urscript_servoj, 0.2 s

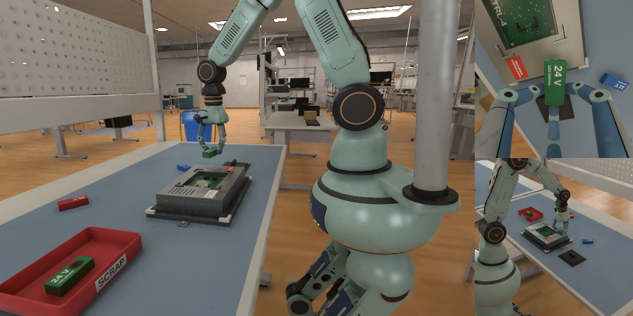R joints 20 13 118 3 41 35, 374 -140 971, -1 -1 -100, 54 -84 0, 29, tips 0 -23 146, 22 13 146, -17 10 145. Torso joints 276. Base. Camera 271 679 1169, 3 -96 -27, -100 -3 -2
servoj([0.3465, 0.2325, 2.0609, 0.0561, 0.7231, 0.6090])
rq_move(203)
set_thumb([0.000, -0.023, 0.146])
set_index([0.022, 0.013, 0.146])
set_middle([-0.017, 0.010, 0.145])
set_torso([0.276])
set_base([0.000, 0.000, 0.0000])

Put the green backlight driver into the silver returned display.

servoj([0.1974, 0.2056, 2.0983, 0.0448, 0.7145, 0.6340])
rq_move(230)
set_thumb([0.000, -0.018, 0.145])
set_index([0.016, 0.008, 0.143])
set_middle([-0.013, 0.008, 0.144])
